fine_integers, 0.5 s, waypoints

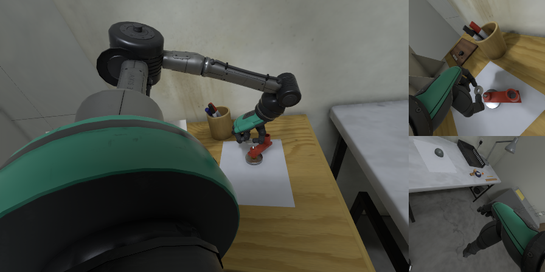R 410 -331 265, 0 0 -100, 100 0 0, 96, tips 15 -12 123, 21 106 124, 4 106 125, -13 107 122, -28 104 102. L 374 492 57, -1 1 -100, 63 -78 -1, 11, tips 17 -28 107, 18 -63 108, 6 -45 64, -10 -42 57, -22 -41 52. Base. Head 67 32. Camera 130 83 461, 20 78 -59, 90 -39 -20
40954,-33055,26506,22209,22217,-11,9600,1493,-1201,12307,2112,10563,12425,394,10631,12533,-1256,10666,12163,-2816,10434,10224,37437,49208,5698,-29509,-10498,54,1100,1705,-2773,10724,1783,-6279,10823,620,-4467,6422,-996,-4242,5731,-2178,-4146,5179,0,0,0,11749,5595

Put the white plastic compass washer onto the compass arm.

40928,-33072,26495,22211,22222,-4,9600,1492,-1200,12307,2112,10562,12425,393,10631,12533,-1256,10666,12164,-2816,10434,10224,38207,48511,5514,-29730,-10061,-35,0,1688,-3030,10487,1814,-5780,10588,622,-4475,6423,-1006,-4263,5726,-2148,-4148,5169,4,-10,-5,11745,5595
